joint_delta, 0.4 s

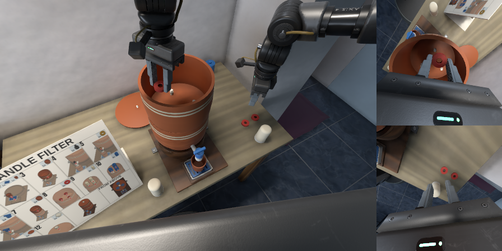R joints 97 38 -113 96 -72 4 -99, 539 -311 193, 0 0 -100, 91 -41 0, 30. L joints 123 -3 -114 91 -70 39 -39, 477 17 374, -10 9 -99, 65 76 0, 35. Torso joints 735. Base. Head -7 57. Camera 118 -10 717, 54 -7 -84, -13 -99 0

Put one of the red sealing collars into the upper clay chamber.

R500501500502500499500500 L436485493513524430543498 B500500500
